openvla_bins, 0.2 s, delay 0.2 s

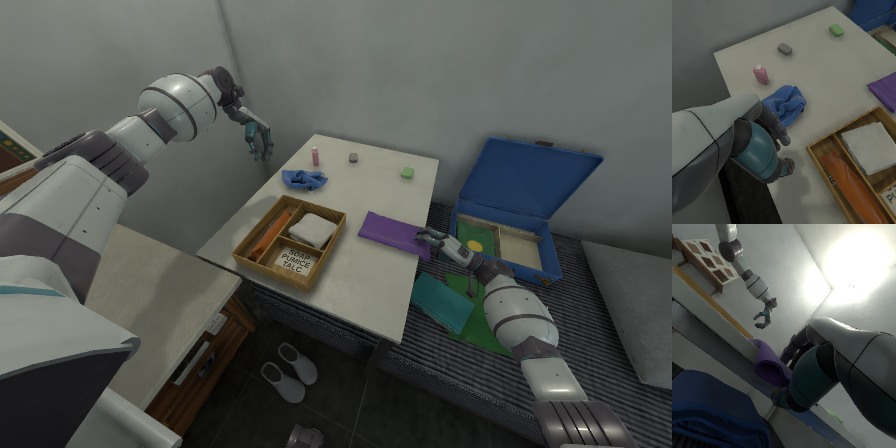R 328 72 858, -63 -14 76, -47 -71 -52, 42, tips 22 26 153, 30 88 155, 6 88 154. L -284 -261 854, 7 95 29, -49 29 -82, 23, tips 21 -36 153, 30 -79 154, 6 -79 154. Base. Head 22 49. Camera 689, 0 -66 -75

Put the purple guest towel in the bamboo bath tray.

131 129 126 128 128 128 62 127 130 128 128 126 128 128 126 128 128 128 128 128 128 128 48 128 128 128 128 128 128 128 128 128 128 128 128 128 128
